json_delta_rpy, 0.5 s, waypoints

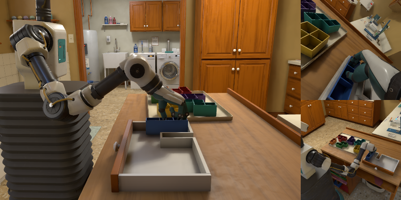R 594 -374 44, 6 6 -100, 98 17 7, 17, tips 15 31 124, 22 63 125, 6 62 125, -10 40 65, -21 38 58. Base. Camera 551 -1128 314, -4 97 -25, 100 4 -1

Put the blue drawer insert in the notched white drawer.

{"arm": {"position": {"x": -9.0, "y": -3.2, "z": 52.1}, "rotation": {"roll": -3.1, "pitch": 2.7, "yaw": 5.0}, "thumb": {"thumb_x": -0.3, "thumb_y": -0.6, "thumb_z": 0.1}, "index": {"index_x": 2.5, "index_y": 0.0, "index_z": 0.0}, "middle": {"middle_x": -0.4, "middle_y": 0.5, "middle_z": 0.0}, "ring": {"ring_x": 0.0, "ring_y": 0.0, "ring_z": 0.8}, "little": {"little_x": -0.6, "little_y": 0.9, "little_z": 1.9}}}
